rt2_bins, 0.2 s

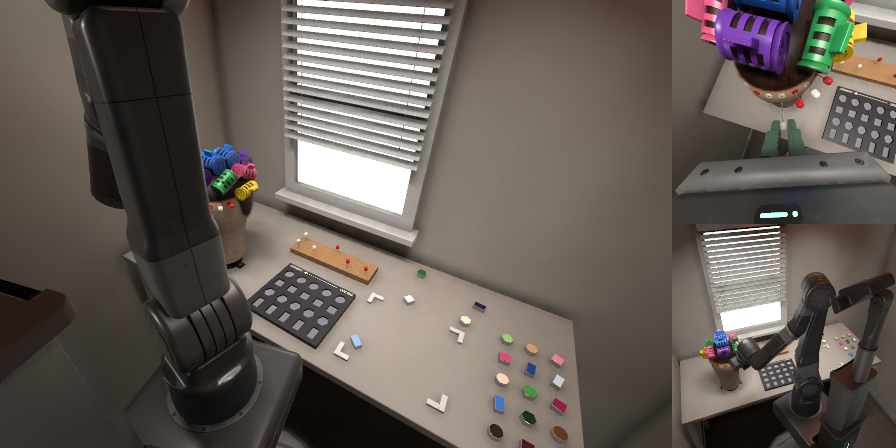R 325 212 255, 50 7 -86, 14 -99 0, 10. Base. Camera -204 -259 672, 81 18 -56, 26 -96 6

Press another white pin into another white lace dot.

0 135 129 127 128 132 128 255 128 128 128
